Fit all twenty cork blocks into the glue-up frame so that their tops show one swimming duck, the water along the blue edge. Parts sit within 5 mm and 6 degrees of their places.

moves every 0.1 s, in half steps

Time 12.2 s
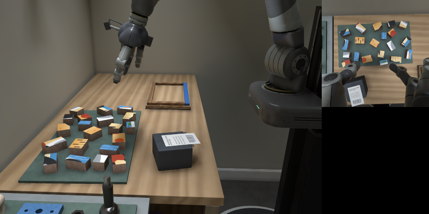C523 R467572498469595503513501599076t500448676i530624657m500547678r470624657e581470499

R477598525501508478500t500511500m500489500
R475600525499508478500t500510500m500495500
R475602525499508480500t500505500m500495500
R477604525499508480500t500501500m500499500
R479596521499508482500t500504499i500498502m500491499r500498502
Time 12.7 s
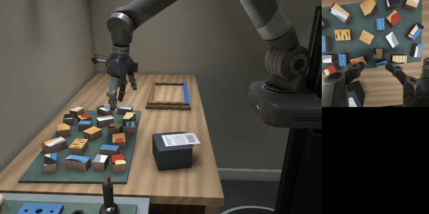C523 R462597504488599504520498598056t500459676i530624657m500538678r470624657e555485496

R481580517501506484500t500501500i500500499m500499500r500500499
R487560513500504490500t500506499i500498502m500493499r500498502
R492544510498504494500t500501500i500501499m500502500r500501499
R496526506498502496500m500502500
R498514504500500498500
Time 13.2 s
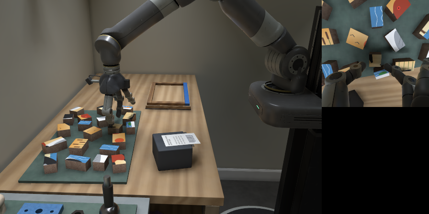C523 R458616508500600504524496597048t500462676i530624657m500534678r470624657e542497496

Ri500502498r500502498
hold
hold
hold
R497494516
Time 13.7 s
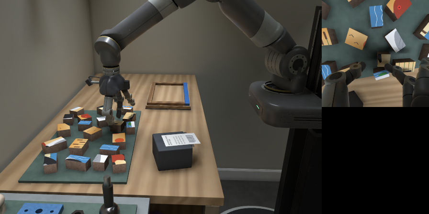C523 R458617509501600504524496597051t500462676i530622659m500536678r470622659e542498496

R497490530
R496494536
R497500530500498500500
R497502520
R498504510
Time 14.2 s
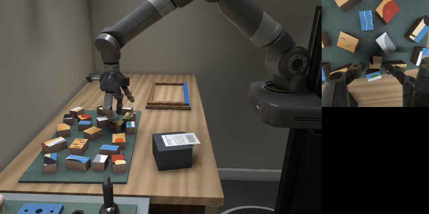C523 R457616516501600504523496597051t500462676i530622659m500536678r470622659e541498500

R500502504
hold
hold
hold
R500514500
R502528500
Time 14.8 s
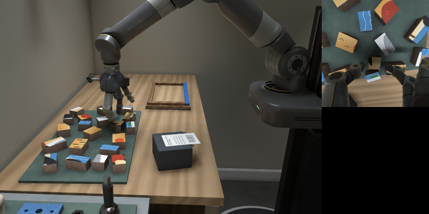C523 R457617517501600504523496597051t500462676i530622659m500536678r470622659e541498500

R502534500
R500530500
R500522500500500500500
R500516500
hold
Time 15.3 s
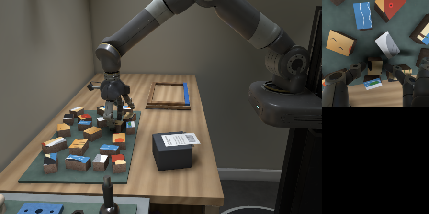C523 R457624517501600504523495597051t500462676i530622659m500536678r470622659e538502500

hold
hold
hold
Rt500504500i500502498m500496500r500502498
Rt500505500
Rm500496500
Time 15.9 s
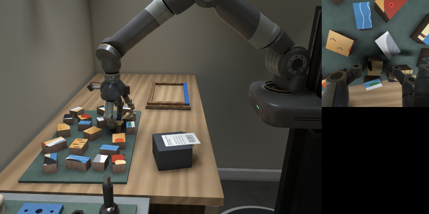C523 R457624517501600504523496597045t500465676i530622660m500533678r470622660e538502500

Rt500505500i500503497m500496500
Rt500505500m500496500
Rt500505500m500496500
Rt500500501m500500501
Rt500501499i500502498m500497499r500502498
R500498500t500501499i500501499r500500499
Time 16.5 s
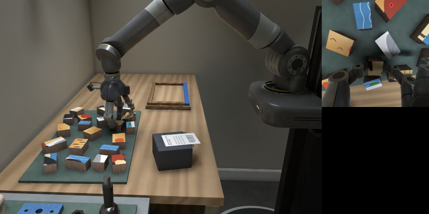C523 R457624517501600504523496597039t500468676i530621660m500531678r470621660e538502500

R500484500t500503499i500499500m500496499r500499500
R502468502
R506452506500504500500i500501499r500502498
R511446517500508500500
R522454535500518500500
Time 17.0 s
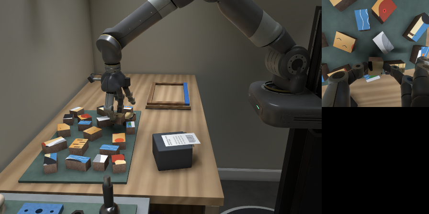C523 R458617518501600504526496597038t500469676i530615665m500530678r470615665e542497500

R538470554500528498500
R553484574500540498500
R562492591500548500500
R568494597500552500500
R570494597500552498500
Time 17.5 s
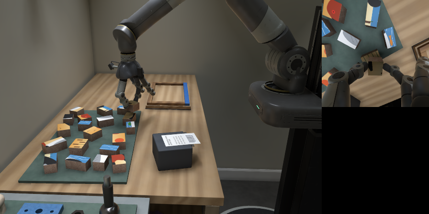C523 R473610539502600503561496579038t500469676i530616664m500530678r470615665e549489506

R568496597500552498500
R568500597500552500500
R568502597500552500500e514490537
R568502597500550498500
R568502597500552498500
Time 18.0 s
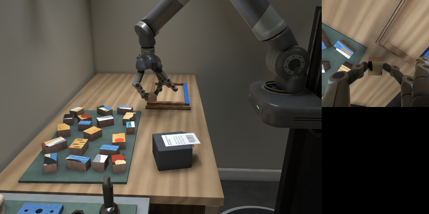C523 R491610566504600501592496540038t500469676i530616664m500530678r470615665e553486515

R568506593500550498500
R560506585502544500500
R549504572502538500500
R538504554502528498500
R526504537500520498500
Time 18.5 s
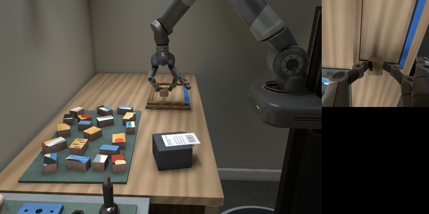C523 R506611586504600500600496504038t500469676i530616664m500530678r470615665e553487522

R515502523500512500500
R509500512502506500500
hold
hold
R500500500500500500500
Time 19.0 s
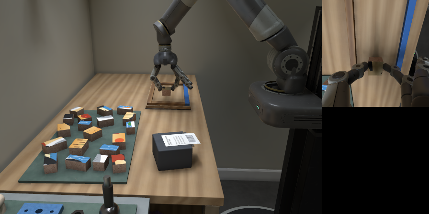C523 R509612590505600500600495495038t500469676i530616664m500530678r470615665e553488523

hold
R500500500
R498504500
R496510500498502500500
R496520500
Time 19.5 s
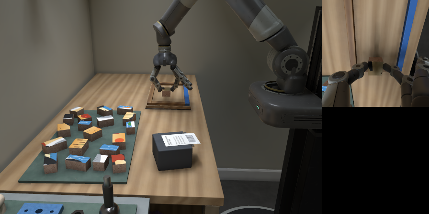C523 R508613591505600499600495494038t500469676i530616664m500530678r470615665e552488524

R498528500
R500530500
R500526498
R500520498
R500516496
